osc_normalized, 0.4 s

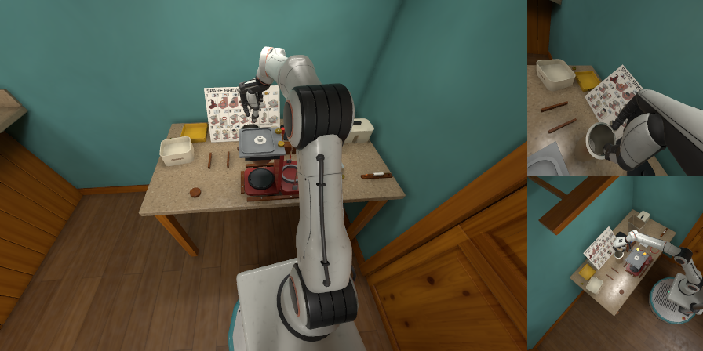R 796 6 268, -3 0 -100, 95 32 -2, 18, tips 21 39 176, 22 95 178, 9 62 105, -14 57 94, -31 55 84. Base. Camera 17 138 786, 62 -15 -77, -24 -97 0

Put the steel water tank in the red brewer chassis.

[0.107, 0.007, -0.252, 0.003, -0.001, 0.035, 0.74, 0.000, 0.000, 0.000, 0.000, 0.000, 0.000, 0.000, 0.000, 0.000, 0.000, 0.000, 0.000, 0.000, 0.000, 0.000, 0.000, 0.000, 0.000]
